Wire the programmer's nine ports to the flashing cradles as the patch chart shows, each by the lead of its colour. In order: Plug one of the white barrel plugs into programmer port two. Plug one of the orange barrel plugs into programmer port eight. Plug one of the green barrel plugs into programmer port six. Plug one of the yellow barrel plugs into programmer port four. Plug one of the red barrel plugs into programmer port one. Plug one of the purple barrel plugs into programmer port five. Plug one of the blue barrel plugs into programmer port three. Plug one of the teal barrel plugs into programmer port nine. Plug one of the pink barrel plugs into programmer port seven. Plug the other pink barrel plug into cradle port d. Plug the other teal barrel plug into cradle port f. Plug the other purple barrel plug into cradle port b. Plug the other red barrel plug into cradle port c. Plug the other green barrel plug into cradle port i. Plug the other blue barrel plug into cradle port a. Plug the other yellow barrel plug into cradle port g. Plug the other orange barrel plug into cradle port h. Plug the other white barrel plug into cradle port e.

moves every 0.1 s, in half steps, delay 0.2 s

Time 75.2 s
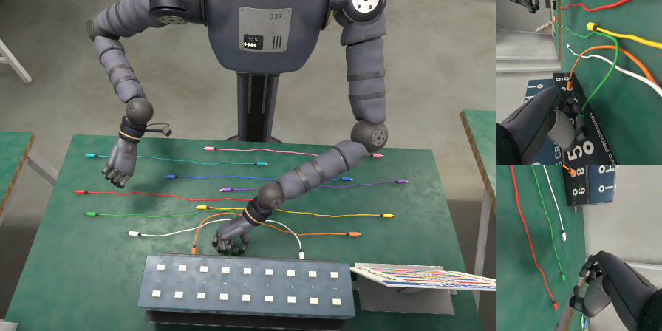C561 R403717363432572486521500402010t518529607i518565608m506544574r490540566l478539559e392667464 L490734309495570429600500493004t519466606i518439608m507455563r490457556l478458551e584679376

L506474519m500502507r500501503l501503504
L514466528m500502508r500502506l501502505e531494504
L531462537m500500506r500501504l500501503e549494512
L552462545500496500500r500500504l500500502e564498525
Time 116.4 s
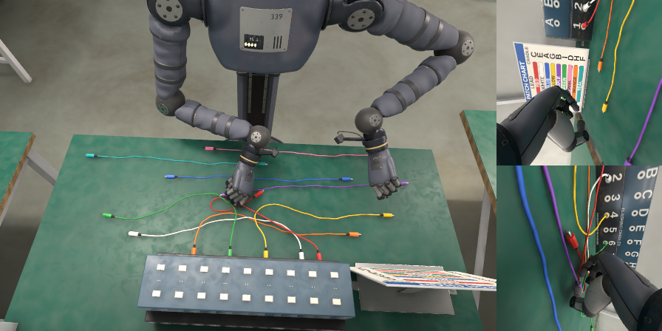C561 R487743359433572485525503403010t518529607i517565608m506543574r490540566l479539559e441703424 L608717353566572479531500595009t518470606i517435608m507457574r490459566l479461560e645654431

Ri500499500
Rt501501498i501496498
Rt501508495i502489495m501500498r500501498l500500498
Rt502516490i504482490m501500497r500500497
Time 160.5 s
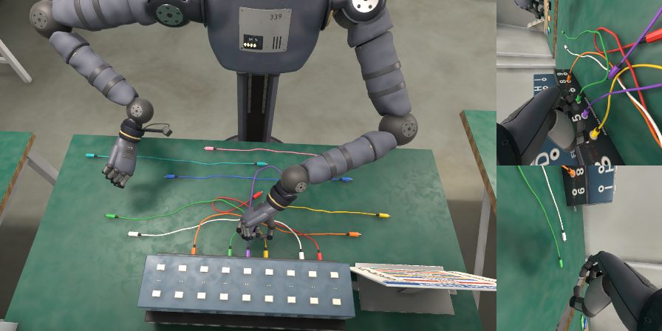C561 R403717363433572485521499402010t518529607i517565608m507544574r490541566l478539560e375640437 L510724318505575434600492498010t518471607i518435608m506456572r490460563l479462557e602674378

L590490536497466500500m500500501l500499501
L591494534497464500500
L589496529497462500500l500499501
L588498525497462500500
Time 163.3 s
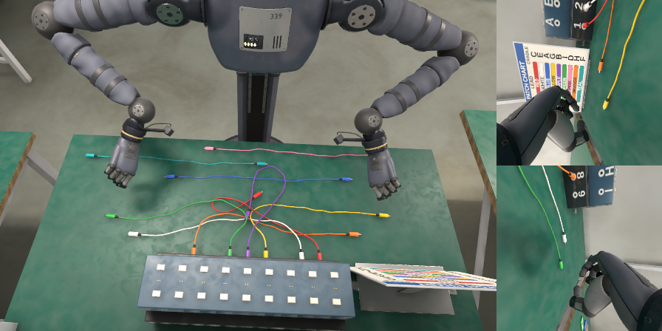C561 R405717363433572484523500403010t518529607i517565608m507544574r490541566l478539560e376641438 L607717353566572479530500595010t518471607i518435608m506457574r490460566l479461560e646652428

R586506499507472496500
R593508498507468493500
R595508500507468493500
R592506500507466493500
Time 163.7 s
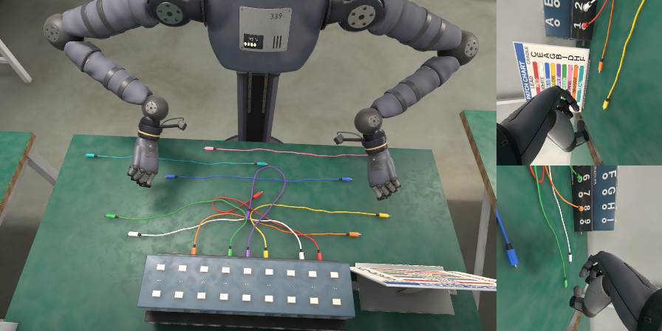C561 R422719363439575475540503408010t518529607i517565608m507544574r490541566l478539560e378650438 L607717353566572479530500595010t518471607i518435608m506457574r490460566l479461560e646652428

R588506498507466493500
R585506498507466493500
R586506499507466493500
R584506499507466493500
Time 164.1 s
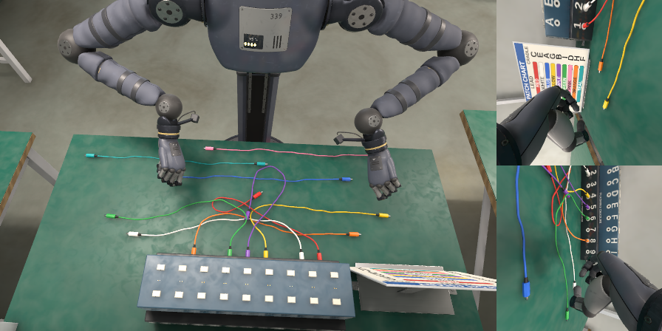C561 R442720363449579466561505421010t518529607i517565608m507544574r490541566l478539560e382660437 L607717353566572479530500595010t518471607i518435608m506457574r490460566l479461560e646652428

R584506499507466490500
R584506499507466490500e520528465
R585508498507466493500e524530459
R585508498507466493500
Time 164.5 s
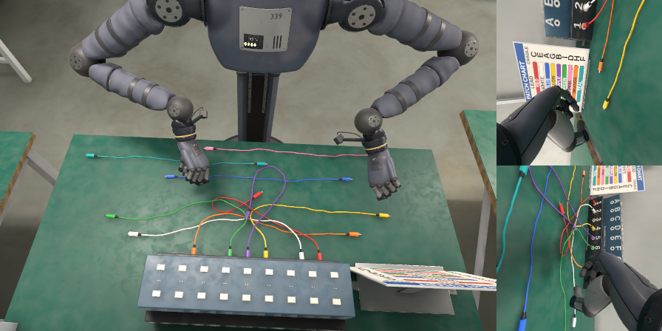C561 R461722362463583459580505440010t518529607i517565608m507544574r490541566l478539560e387668432 L607717353566572479530500595010t518471607i518435608m506457574r490460566l479461560e646652428

R588510498507466493500
R591510498507466493500
R591512498507468493500
R591514498507468493500
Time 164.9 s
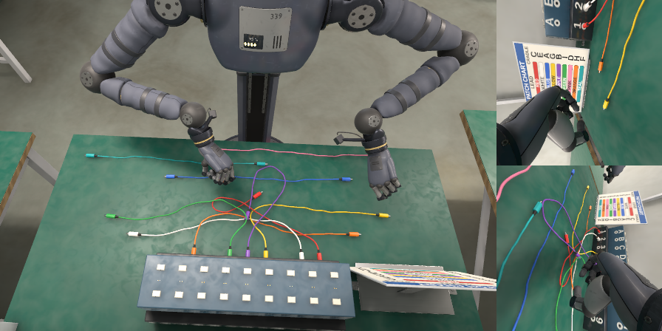C561 R480724362478587456592505462010t518529607i517565608m507544574r490541566l478539560e394675423 L607717353566572479530500595010t518471607i518435608m506457574r490460566l479461560e646652428

R586514499507472493500
R575514499506478495500
R557512500504484496500
R538508500503490497500
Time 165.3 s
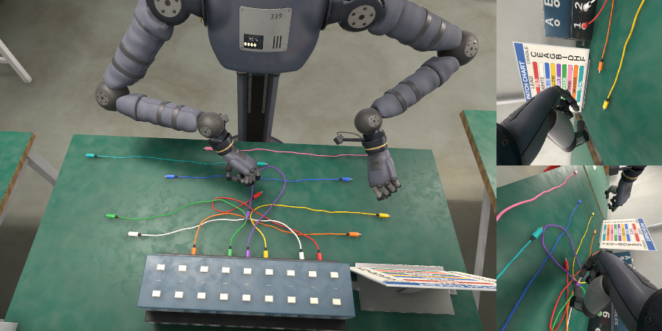C561 R500727362491590457599502483010t518529607i517565608m507544574r490541566l478539560e404682412 L607717353566572479530500595010t518471607i518435608m506457574r490460566l479461560e646652428

R518504499500494497500
hold
R499500501
hold
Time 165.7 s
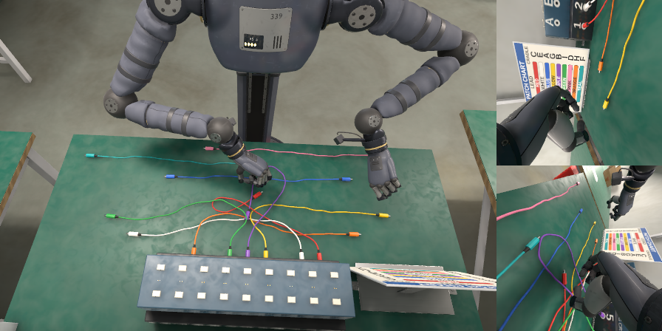C561 R507729362495590458600501490010t518529607i517565608m507544574r490541566l478539560e410685408 L607717353566572479530500595010t518471607i518435608m506457574r490460566l479461560e646652428

hold
hold
R501514507
R501528516501502499500
R501538518501504499500
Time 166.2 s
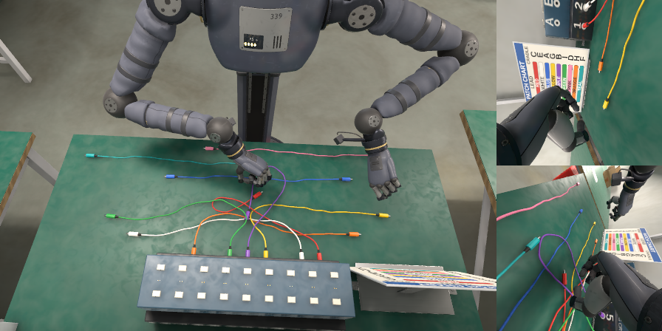C561 R507729362495590457600500490010t518529607i517565608m507544574r490541566l478539560e410685408 L607717353566572479530500595010t518471607i518435608m506457574r490460566l479461560e646652428

R501542516
R502538511500502500500
R501532504
R501528501
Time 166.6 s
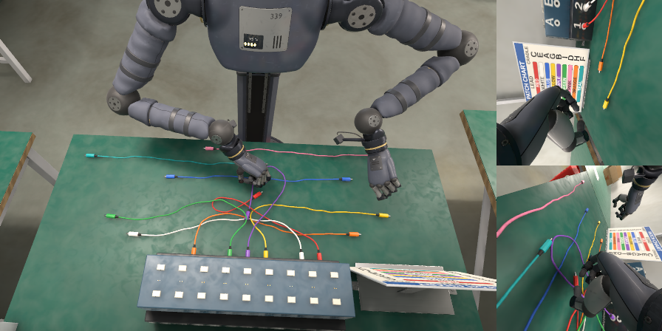C561 R507737366495591458599500488010t518529607i517565608m507544574r490541566l478539560e411687412 L607717353566572479530500595010t518471607i518435608m506457574r490460566l479461560e646652428

R500526503
R500520500
R500514500
R500508500
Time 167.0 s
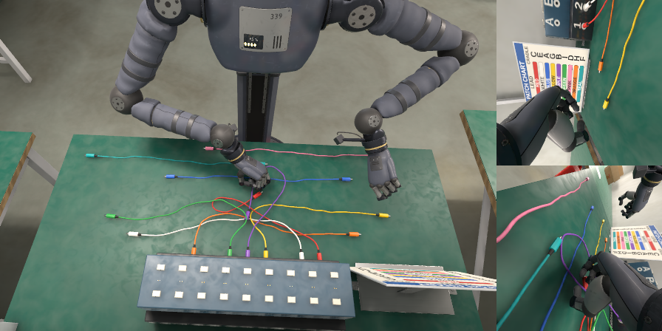C561 R508743366495591458599500488010t518529607i517565608m507544574r490541566l478539560e412689415 L607717353566572479530500595010t518471607i518435608m506457574r490460566l479461560e646652428

hold
hold
Rt500505500i501495500
hold
hold
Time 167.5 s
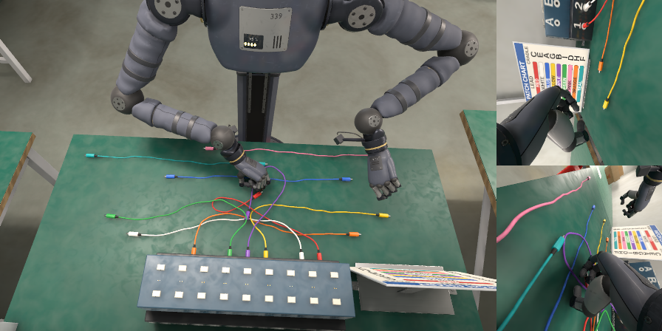C561 R508744366495591458599500488010t518529607i518564608m507544574r490541566l478539560e412689415 L607717353566572479530500595010t518471607i518435608m506457574r490460566l479461560e646652428

Ri500495501
Rt500501500
Rt500502500i500495500
Rt500503500i501495500
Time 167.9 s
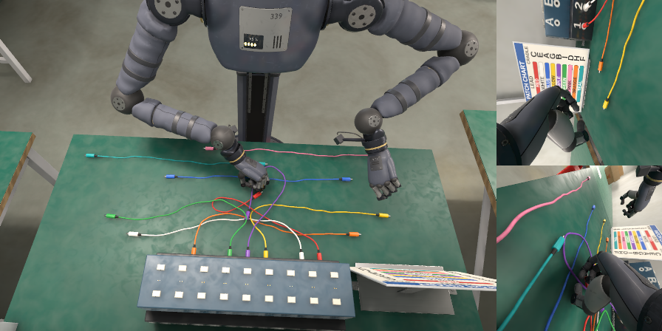C561 R508744366495591458599500488002t518534607i518558608m507544574r490541566l478539560e412689415 L607717353566572479530500595010t518471607i518435608m506457574r490460566l479461560e646652428

Rt500503500i501495500 L500498500
Rt500503500i501495500
Rt500503499
Rt500505499i500495499
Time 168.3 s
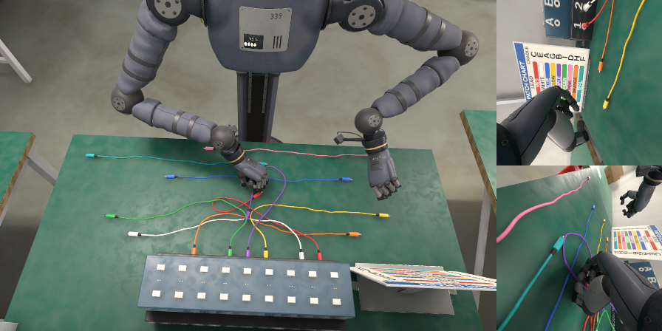C561 R508744366495591458599500488000t518537607i519553608m507544574r490541566l478539560e412689415 L607717353566572479530500595010t518471607i518435608m506457574r490460566l479461560e646652428

hold
Rt500503498i500498498
R499502499t500507496i501494496m500500498r500500498l500500498
Rt501510494i502491494m500500497r500500497l501500497
R499500499t501511494i502490494m500500497
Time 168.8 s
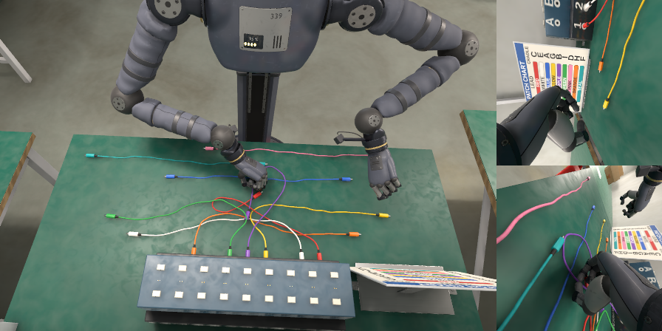C561 R508744366495591458599500488000t517537607i519552608m507544574r490541566l478539560e412689415 L607717353566572479530500595010t518471607i518435608m506457574r490460566l479461560e646652428

Ri502491495m500500497r500500497l501501497
Rm500500497r500500497
Rt501507496i501494497m500500497l500500498
Rt500504498i500496499m500500497r500500497l500500498
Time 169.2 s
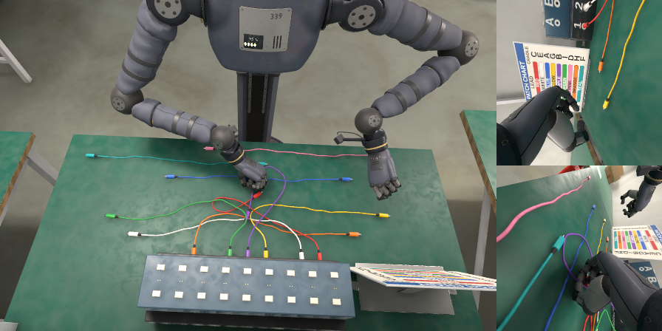C561 R507744366495591458599500488000t518539606i520550607m507544571r490540563l479539557e412689415 L607717353566572479530500595010t518471607i518435608m506457574r490460566l479461560e646652428

Rm500500497l500500498
R500496500i501496498m500500497r500501497l500501498
R500490500500502500500m500500497l500501498
R500482500500506500500t501506497
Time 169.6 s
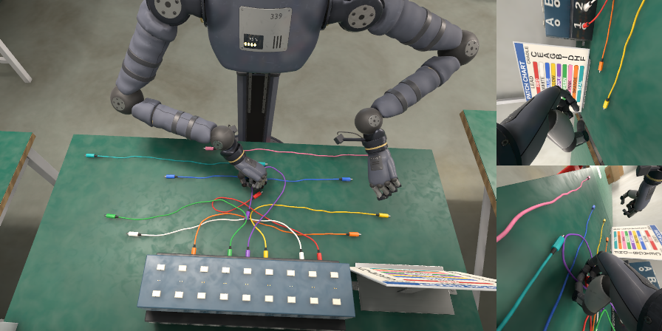C561 R507744366495591458599500488000t518538607i519550608m507544567r490540559l479540553e412689415 L607717353566572479530500595010t518471607i518435608m506457574r490460566l479461560e646652428

R500474503500506500500r499501499l500501499
R497458506500510500500
R491438508500514500500r500501499
R481428512500518500500
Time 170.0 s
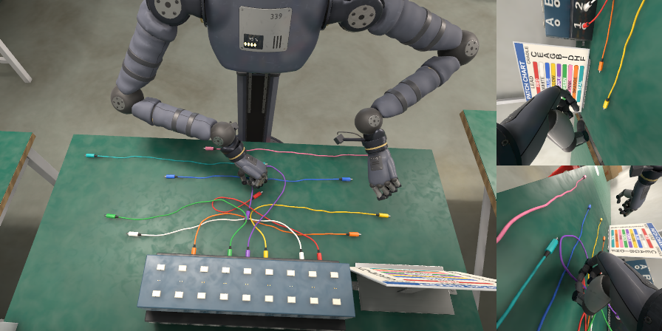C561 R507740366493591459599500484000t518538607i520550607m507544564r490542557l478541552e412689415 L607717353566572479530500595010t518471607i518435608m506457574r490460566l479461560e646652428

R471430516500520500500m500501499
R457440515499522501500t501507496i501494497
R443452512499522501500t501508495i501494496
R432464508500524500500t501509495i501493496r499501499l500500499
